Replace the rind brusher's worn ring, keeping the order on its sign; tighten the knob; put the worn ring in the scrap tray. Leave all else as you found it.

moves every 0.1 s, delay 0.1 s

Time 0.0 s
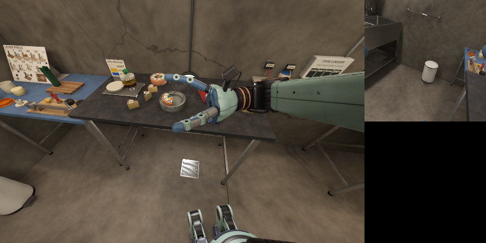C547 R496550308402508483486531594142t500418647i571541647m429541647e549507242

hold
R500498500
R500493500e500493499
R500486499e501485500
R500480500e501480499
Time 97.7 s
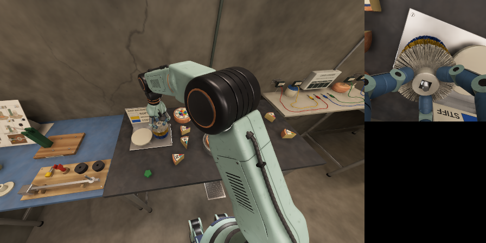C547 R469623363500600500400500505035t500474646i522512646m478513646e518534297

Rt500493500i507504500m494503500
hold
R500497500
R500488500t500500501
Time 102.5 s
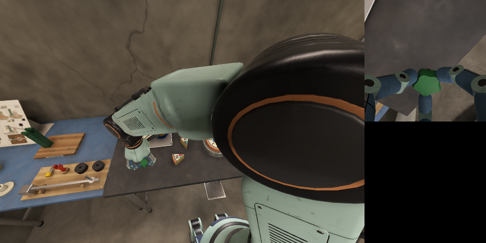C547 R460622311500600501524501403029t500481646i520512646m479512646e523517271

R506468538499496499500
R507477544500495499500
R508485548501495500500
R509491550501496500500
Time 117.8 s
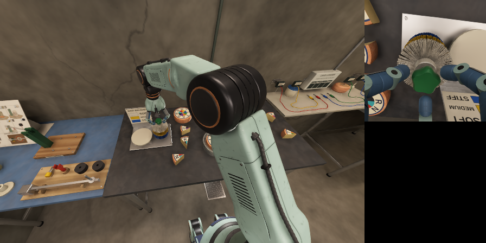C547 R469615363500600500400500508043t500470647i525515646m474515646e519532295

R500500500500444500500
R500500500500445500500
R500500500500444500500
R500500500501444500500
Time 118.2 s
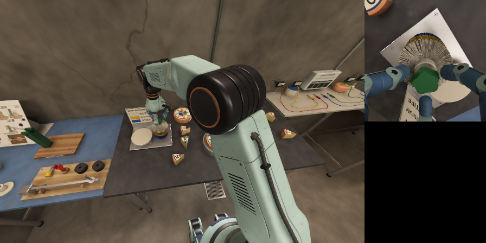C547 R469615363500600500420500439043t500470647i525515646m474515646e518532296

R500500500501445500500
R500500499500445500500
R500500500500444500500
R500500500500447500500
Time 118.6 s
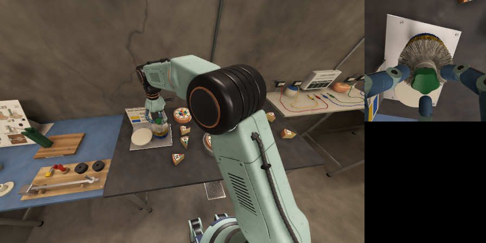C547 R469616363500600500503500400043t500470647i525515646m474515646e518532295

R500500500500468500500
hold
hold
hold
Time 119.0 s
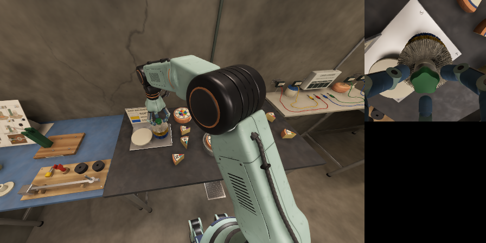C547 R469616363500600500541500409043t500470647i525515646m474515646e518532295

Rt500506500i497498501m503498501
R500501500
Ri496498500m503498500
Ri495497500m505497500
Ri498499500m502498500
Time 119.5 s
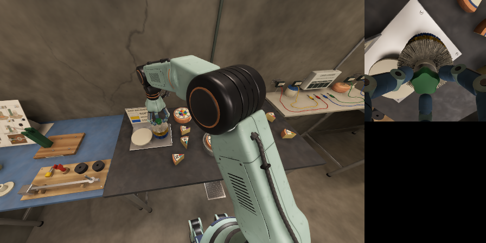C547 R469616363500600500541500409036t500475647i522513647m477514647e518532295

R500500500500504500500t500509497i490494496m510494496
R500500500500523500500t500520491i478487487m522487487
R500501500500544500500t500527486i470483479m530483480
R500500500500553500500t500524488i473484482m526484483
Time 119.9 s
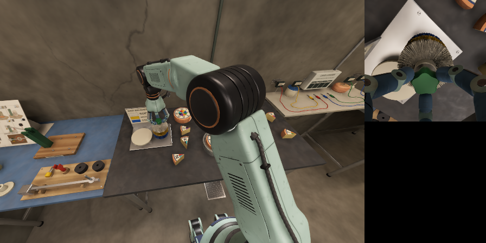C547 R469616363500600500518500402030t500477646i520512646m480512646e518532295

R500499500500555500500t500522488i474484483m525484484
R500499500500555500500t500522489
R500499500500556500500
R500499500500555500500t500523488i473483482m526484483
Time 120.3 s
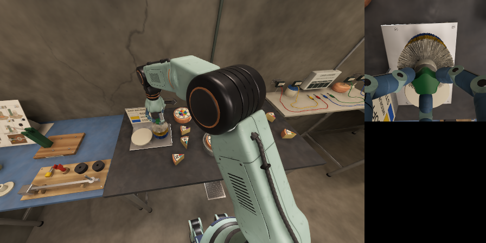C547 R469616363500600500448500415029t500477646i520512646m481512646e518532295

R500499500500556500500
R500499500500557500500
R500499500500556500500
R500499500500556500500
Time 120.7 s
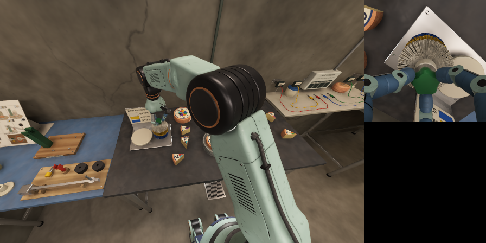C547 R469616363500600500400500491029t500477646i520512646m481512646e518532295

R500499500500556501500
R500499500500555501500
R500499500500556500500
R500499500499555500500
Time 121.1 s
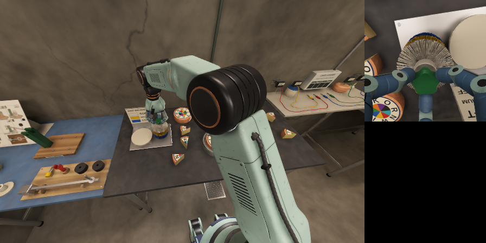C547 R469616363500600500420500561029t500477646i520512646m481512645e519532295

R500499500500555500500
R500499500500556500500
R500499500500556500500
R500499500500555500500
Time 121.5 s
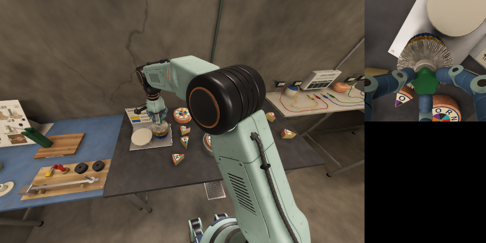C547 R469616363500600500492500600029t500477646i520512646m481512645e518532295

R500499500500556500500
R500499500500556500500
R500499500500555500500
R501499500500556500500
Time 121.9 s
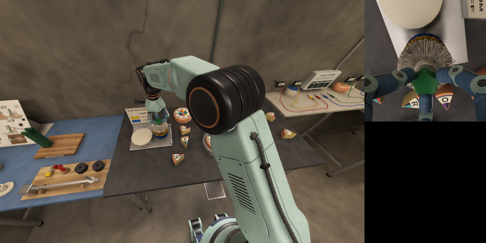C547 R469616363500600500575500566029t500477646i520512646m481512645e518532296

R501499500500556500500m525483483
R501499500500555500500
R501499500500555500500
R500499500500555500500
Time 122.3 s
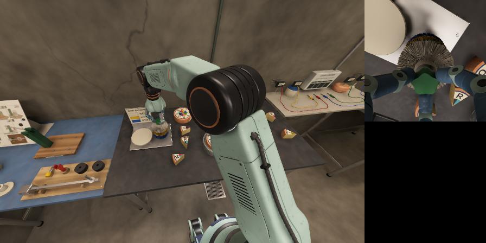C547 R469616363500600500599500487029t500477646i520512646m481512645e519532295

R500499500500551500500
R500499500500532500500
R501499500500512500500
Rt500521490i476484485m523485486
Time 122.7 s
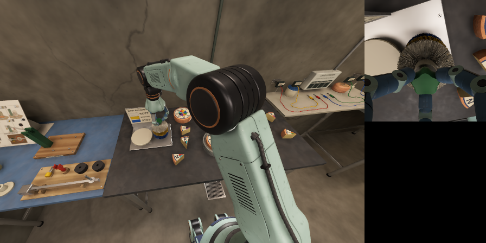C547 R469616363500600500576500435029t500477646i519512646m481512645e519532295

Rt500517492i481487489m518488490
Rt500514494i484489491m515490492
Rt500505498i494496498m505496498
R500498500t500499500i501501500m499501500
Rt500497500i503502500m498502500
Rt500496500i504502500m497502500
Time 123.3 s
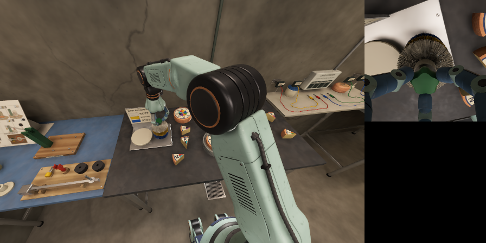C547 R469616363500600500575500434033t500475647i521513646m479512646e519532295

hold
R500500500500497500500i502501500
R500500500500477500500t500499500i502501500m498501500
R500500500500456500500t500499500
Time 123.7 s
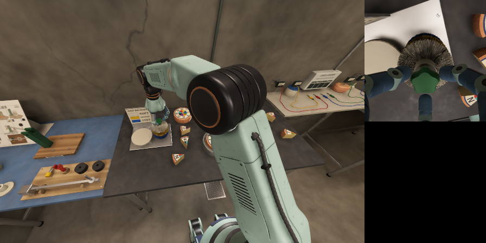C547 R469616363500600500584500445040t500472647i524514646m476514646e519532295

R500500500500447500500
R500500500500446500500t500499500
R500500500500443500500m499500500
R500500500500444500500i501500500
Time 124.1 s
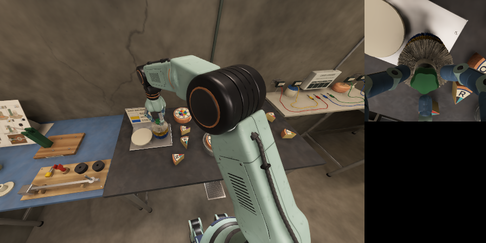C547 R469616363500600500599500514042t500471647i525515646m475515646e519532295

R500500500500445500500
R500500500500444500500
R500500500500445500500
R500500500500445500500
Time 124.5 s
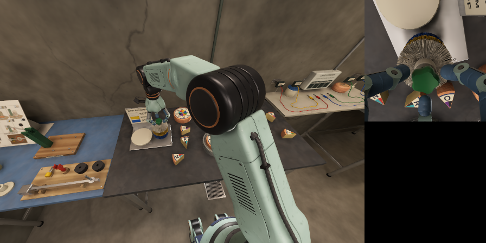C547 R469616363500600500548500588043t500470647i526515646m474514646e518532296

R500500500500444500500
R500500500500445500500
R500500500500444500500
R500500500500444500500
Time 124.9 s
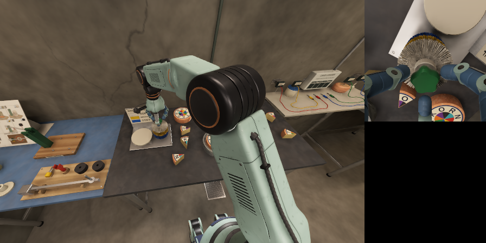C547 R469616363500600500465500594043t500470647i526515646m474514646e518532295

R500500500500445500500
R500500500500446500500
R500500500500445500500
R500500500500445500500
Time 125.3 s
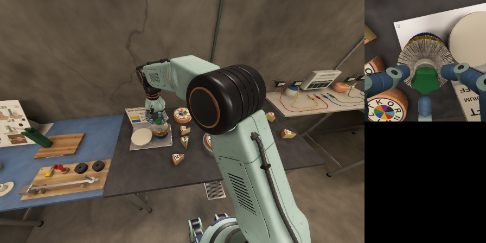C547 R469616363500600500408500538043t500470647i526515646m474514646e518532295

R500500500500444500500
R500500500500445500500
R500500500500444500500
R500500500500445500500
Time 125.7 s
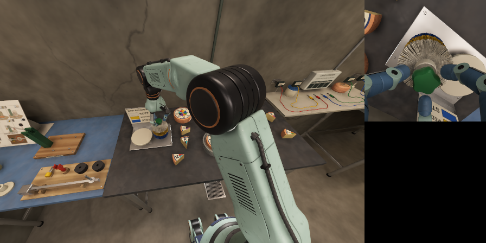C547 R469616363500600500410500456043t500470647i526515646m474514646e518532295

R500500500500445500500
R500500500500445500500
R500500500500445500500
R500500500500444500500
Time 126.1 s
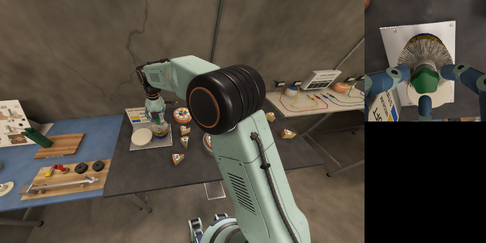C547 R469616363500600500472500404043t500470647i526515646m474514646e518532296

R500500500500445500500
R500500500500447500500
R500500500500468500500
hold
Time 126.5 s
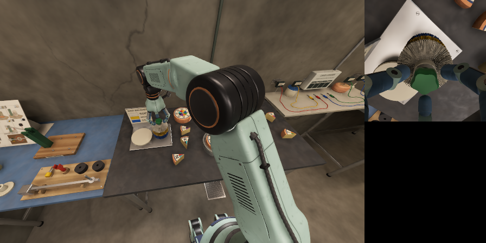C547 R469616363500600500538499407043t500470647i526515646m474514646e518532296

hold
R500500500500500501500
hold
hold
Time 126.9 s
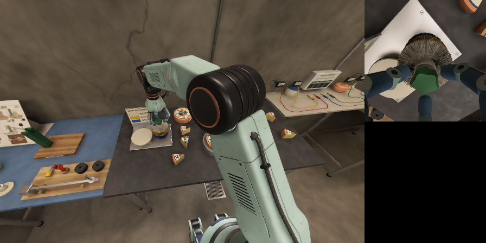C547 R469616363500600500541500409043t500470647i526515646m474514646e519532296

Rt500505500i496498500m504498500
R500501500
Rt500505500
Rt500505500i496498500m504498500
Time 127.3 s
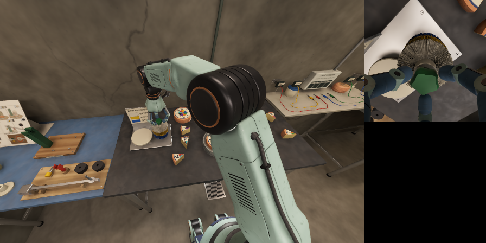C547 R469616363500600500541500409035t500475647i523513646m477513646e519532296

Rt500501500i496498500
R500500500500503500500i499500500m501500500
R500500500500522499500t500511495i487493494m513493494
R500501500500541499500t500521490i477486486m524486486
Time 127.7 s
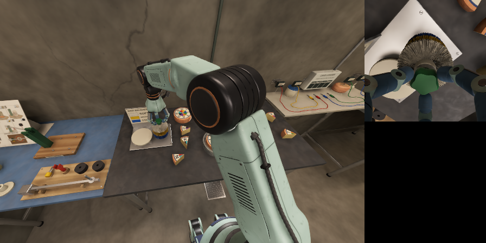C547 R469616363500600500528500404032t500476647i521512646m479513646e518532296

R500501500500549500500t500519491i478488487m522486487
R500500500500551500500t500520491i476486486m523484486
R500499500500553500500
R500499500500552500500t500523489i473485483m526483483
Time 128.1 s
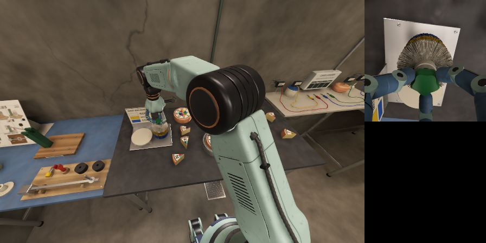C547 R469616363500600500463500407030t500478646i520511646m480512646e518532296

R500500500500552500500t500525487i470484480m529481480
R500500500500552500500t500526486i469483479m529481479
R500499500500552500500t500525487m529481480
R500499500500552500500t500524487i470483480
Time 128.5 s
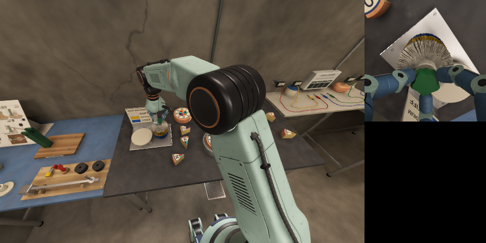C547 R469616363500600500405500469029t500478646i520511646m480512645e518532295

R500499500500552500500
R500499500500552500500
R500499500500552500500i470484481m528481481
R500499500500552500500
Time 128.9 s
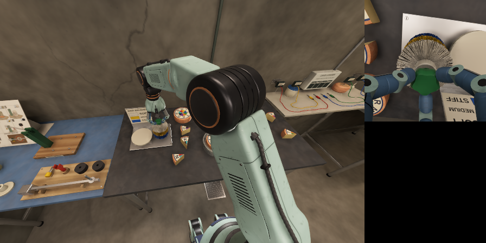C547 R469616363500600500411500545029t500478646i520511646m481512645e518532295

R500499500500552500500
R500499501500552501500
R500499501500551501500
R501499500500551500500
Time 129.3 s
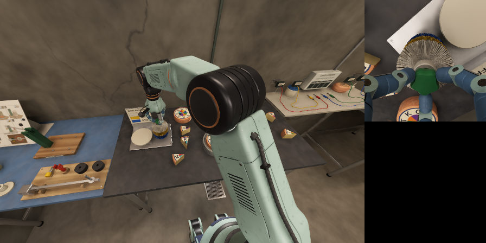C547 R469616363500600500468500595029t500478646i520511646m480512645e518532296

R501500500500553500500
R500500500500552500500
R501499500500552500500
R501499500500551500500
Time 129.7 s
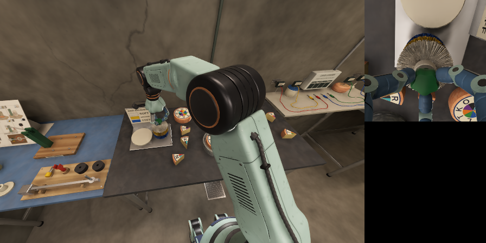C547 R469616363500600500544500590029t500478646i520511646m480512645e518532295

R501499500500553500500m527481481
R501499500500552500500
R501499500500551500500
R501499500500552500500
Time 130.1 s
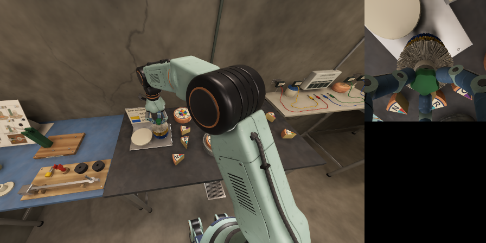C547 R469616363500600500591500541029t500478646i520511646m480512645e518532295

R501499500500552500500
R501499500500552500500
R500500499500551500500
R500499499500549500500
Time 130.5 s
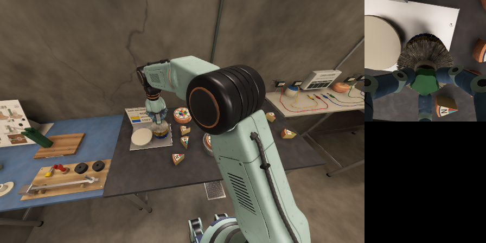C547 R469617363500600500590500456029t500478646i520512645m480511645e518532296

R500499499500530500500
R500499499500510500500
Rt500518491i477488487m521485487
Rt500518492i478489488m520485488
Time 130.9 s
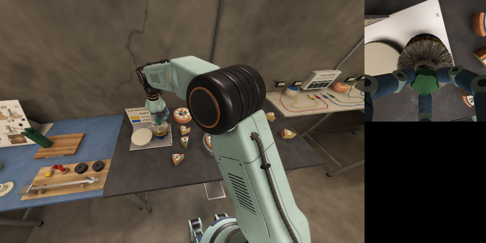C547 R469617363500600500575500433030t500477646i520512646m480511646e518532295

Rt500515494i482490491m517488491
Rt500505498i493497497m506496497
R500499500t500499500i501500500m499501500
R500499500t500497500i502502500m498502500
Rt500496500i503502500m497502500
hold
R500500500500496500500
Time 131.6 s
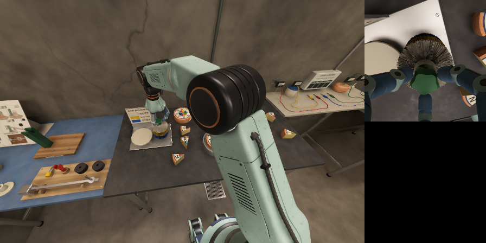C547 R469616363500600500575500434037t500473646i523513646m477513646e518532295

R500500500500477500500t500498500i502501500m499501500
R500500500500456500500m499501500
R500500500500447500500m498501500
R500500500500444500500t500499500
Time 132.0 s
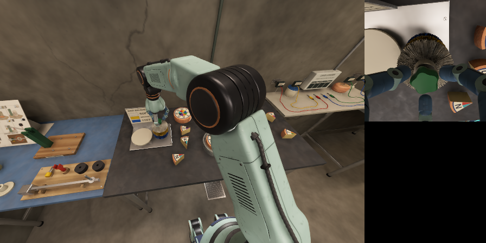C547 R469616363500600500592500462041t500471646i524514646m476514646e518532295

R500500500500444500500
R500500500500444500500i501500500
R500500500500445500500
R500500500500445500500
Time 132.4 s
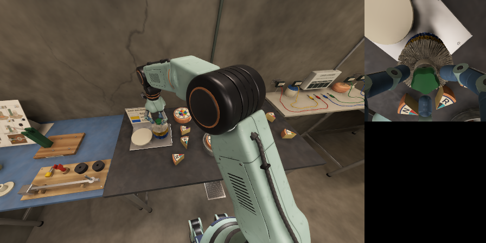C547 R469616363500600500585500552043t500470646i525515646m474515646e518532295

R500500500500444500500
R500500500500445500500
R500500500500444500500
R500500500500445500500
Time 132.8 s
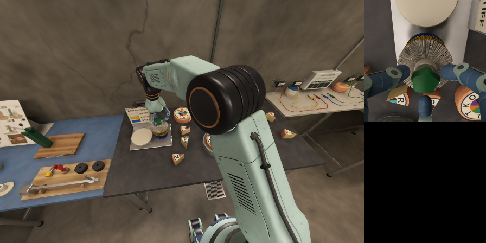C547 R469616363500600500528500596043t500470646i526515646m474515646e518532295

R500500500500444500500
R500500500500444500500
R500500500500445500500
R500500500500445500500
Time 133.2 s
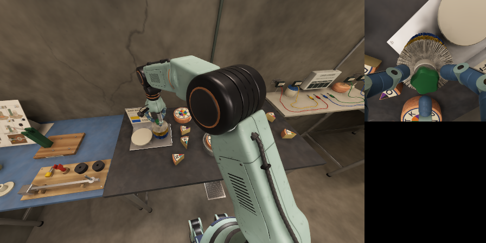C547 R469616363500600500447500585043t500470646i526515646m474515646e518532295

R500500500500445500500
R500500500500445500500
R500500500500444500500
R500500500500445500500
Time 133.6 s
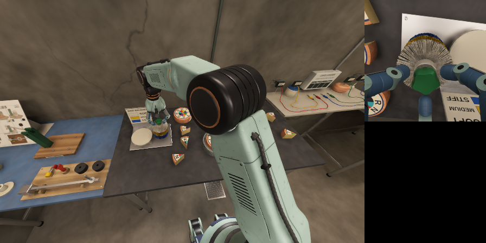C547 R469616363500600500400500507043t500470646i526515646m474515646e519532295

R500500500500445500500
R500500500500448500500
R500500500500469500500
R500500500501488500500
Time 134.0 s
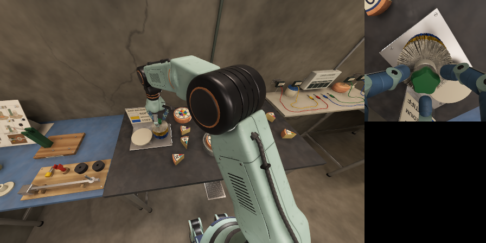C547 R469616363500600500423500436043t500470646i526515646m474515646e518532296

hold
R500499500500500500500
hold
hold
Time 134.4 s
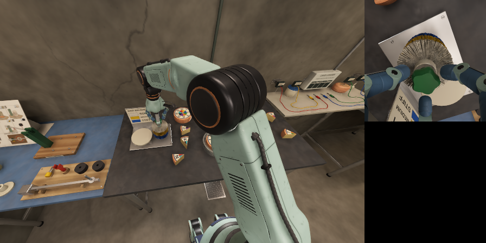C547 R469616363500600500426500433043t500470646i526515646m474515646e519532295

R500501500t500505500i497498500m503498500
hold
R500501500i497498500
Rt500505500i496498500m503498500
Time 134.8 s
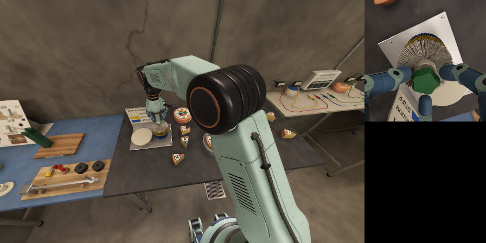C547 R469616363500600500426500433038t500474646i524513646m476514646e519532295

Rt500505500m503498500
R500500500500504500500t500499500i496498500
R500500500500523500500t500505498i495497498m505497498
R500500500500544500500t500516493i482490491m518489491
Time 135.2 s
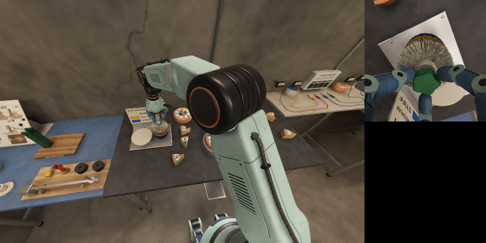C547 R469616363500600500424500435033t500476647i522512647m478513647e518532295

R500500500500554500500t500525487i471485481m529483482
R499500500500554500500t500526485i468484478m531481479
R499500500500555500500t500527485i466484477m531481478
R499499500500556500500t500526485
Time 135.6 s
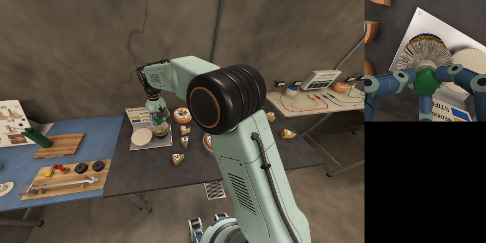C547 R469617363500600500400500502029t500479646i521510645m480512646e518532295

R499499500500556500500
R499499501500556501500
R499499501500557501500
R500499501500554500500
